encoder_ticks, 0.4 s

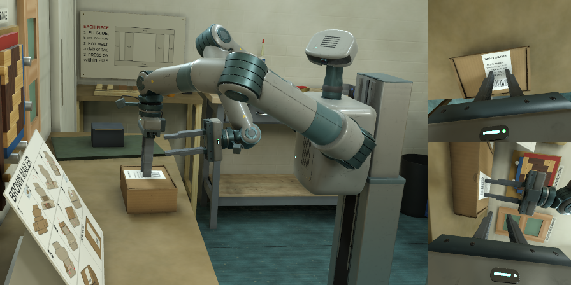R joints 128 -7 -129 138 32 -104 61, 573 39 140, 99 12 -10, 10 1 99, 40. L joints 122 23 -118 91 117 -76 64, 641 119 82, 4 0 -100, 11 -99 0, 34. Torso joints 559. Base. Camera 674 1582 551, -15 -96 -25, -99 14 6
3499,1965,585,3612,2411,869,2739,40,3431,2310,707,3082,3382,1184,2780,34,559,0,0,2048

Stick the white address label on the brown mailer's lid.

3498,1964,586,3612,2412,867,2740,40,3460,2328,710,3171,3385,1200,2841,34,559,0,0,2048
